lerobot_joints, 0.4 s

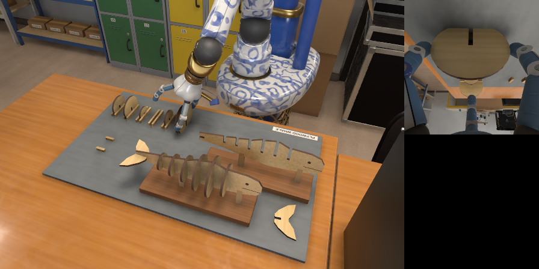R joints -25 19 -23 129 -32 34 47, 428 -81 74, 9 -42 -90, 94 -25 21, 127, tips 0 -72 147, 59 34 148, -65 38 146. Torso joints 407. Base. Camera 1045 424 686, -62 -41 -67, -55 84 -1
{"j1.pos": -24.8, "j2.pos": 18.5, "j3.pos": -23.3, "j4.pos": 128.6, "j5.pos": -32.4, "j6.pos": 34.4, "j7.pos": 47.3, "grip.pos": 89, "thumb_x.pos": 0.0, "thumb_y.pos": -71.5, "thumb_z.pos": 146.5, "index_x.pos": 58.6, "index_y.pos": 34.1, "index_z.pos": 147.7, "middle_x.pos": -65.1, "middle_y.pos": 37.8, "middle_z.pos": 146.5, "t1.pos": 407.0, "forward.pos": 0.0, "left.pos": 0.0, "turn_left.pos": 0.0}

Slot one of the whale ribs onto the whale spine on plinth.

{"j1.pos": -24.8, "j2.pos": 18.5, "j3.pos": -23.3, "j4.pos": 128.6, "j5.pos": -32.4, "j6.pos": 34.4, "j7.pos": 47.3, "grip.pos": 86, "thumb_x.pos": 0.0, "thumb_y.pos": -66.8, "thumb_z.pos": 146.7, "index_x.pos": 57.9, "index_y.pos": 33.2, "index_z.pos": 148.3, "middle_x.pos": -65.7, "middle_y.pos": 38.2, "middle_z.pos": 147.0, "t1.pos": 407.0, "forward.pos": 0.0, "left.pos": -0.1, "turn_left.pos": 0.0}
